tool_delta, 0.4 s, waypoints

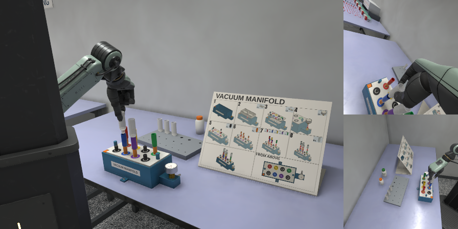R -200 305 992, 1 100 7, 10 -7 99, 8, tips 20 37 148, 21 75 150, 8 54 75, -13 52 67. Base. Camera 545, -2 31 95, 100 6 0

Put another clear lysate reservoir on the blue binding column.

R500499509501500500492t501514496i502485496m500500500r500500500 B500500500
